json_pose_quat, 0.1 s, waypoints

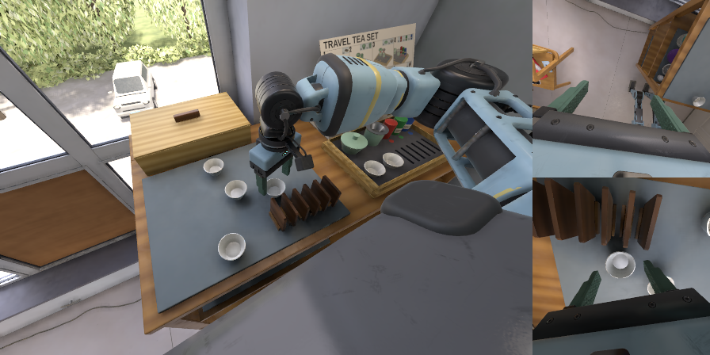R 441 -205 73, -1 0 -100, -28 96 0, 76. L 445 380 293, 0 0 -100, 0 -100 0, 110. Base. Head -30 51. Camera 193 -38 448, 55 -32 -78, -50 -87 0
{"right": {"position": [0.441, -0.205, 0.073], "rotation": [0.004, 0.142, -0.990, 0.002], "gripper": 0.076}, "left": {"position": [0.445, 0.380, 0.293], "rotation": [0.001, 1.000, 0.000, 0.000], "gripper": 0.110}, "base": [0.000, 0.000, 0.000], "head": [-0.523, 0.887]}

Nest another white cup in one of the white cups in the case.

{"right": {"position": [0.440, -0.206, 0.061], "rotation": [0.002, 0.148, -0.989, 0.000]}, "head": [-0.515, 0.887]}
